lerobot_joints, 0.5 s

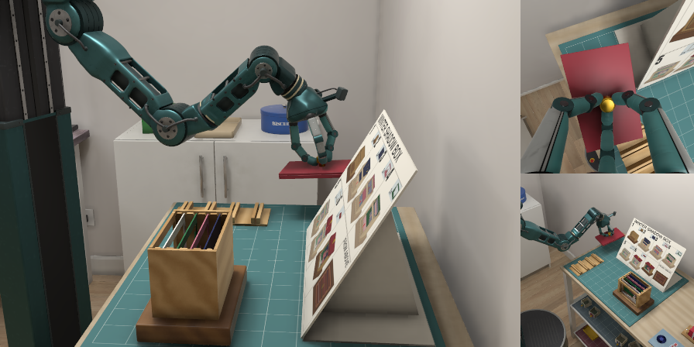R joints -6 41 90 24 -86 127, 670 85 145, 37 -11 -92, -50 -86 -10, 17, tips 0 -16 152, 14 8 152, -15 9 151. Torso joints 654. Camera 1097 -1142 503, -41 87 -29, 91 42 -1
{"j1.pos": -6.1, "j2.pos": 41.3, "j3.pos": 89.8, "j4.pos": 23.7, "j5.pos": -86.1, "j6.pos": 127.2, "grip.pos": 11, "thumb_x.pos": 0.0, "thumb_y.pos": -16.2, "thumb_z.pos": 151.8, "index_x.pos": 14.5, "index_y.pos": 8.4, "index_z.pos": 151.5, "middle_x.pos": -14.9, "middle_y.pos": 8.6, "middle_z.pos": 151.0, "t1.pos": 653.7}

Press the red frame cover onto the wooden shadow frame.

{"j1.pos": -1.1, "j2.pos": 38.4, "j3.pos": 108.7, "j4.pos": 15.0, "j5.pos": -98.7, "j6.pos": 142.4, "grip.pos": 23, "thumb_x.pos": 0.0, "thumb_y.pos": 18.5, "thumb_z.pos": 127.1, "index_x.pos": -25.3, "index_y.pos": -13.5, "index_z.pos": 114.7, "middle_x.pos": 24.8, "middle_y.pos": -14.2, "middle_z.pos": 114.2, "t1.pos": 653.7}
